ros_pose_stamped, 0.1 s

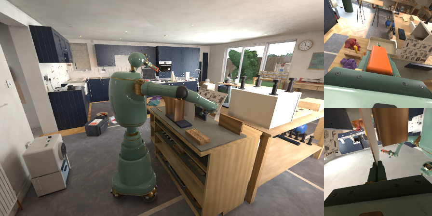R 508 -303 1118, 4 100 4, -100 4 1, 3. L 467 490 1358, 87 0 -49, -2 -100 -2, 42. Base. Camera -244 -1216 1431, 41 85 -32, 90 -43 -1
right_pose: {position: {x: 0.5083, y: -0.3027, z: 1.1180}, orientation: {x: -0.479, y: 0.501, z: 0.502, w: 0.517}}
right_gripper: {position: 0.0026}
left_pose: {position: {x: 0.4675, y: 0.4902, z: 1.3582}, orientation: {x: -0.863, y: 0.014, z: -0.505, w: 0.006}}
left_gripper: {position: 0.0418}
base: {forward: 0.0000, left: 0.0000, turn_left: 0.000}

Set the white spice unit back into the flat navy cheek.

right_pose: {position: {x: 0.4991, y: -0.2968, z: 1.1055}, orientation: {x: -0.480, y: 0.503, z: 0.501, w: 0.515}}
right_gripper: {position: 0.0002}
left_pose: {position: {x: 0.4667, y: 0.4901, z: 1.3591}, orientation: {x: -0.863, y: 0.014, z: -0.506, w: 0.006}}
left_gripper: {position: 0.0318}
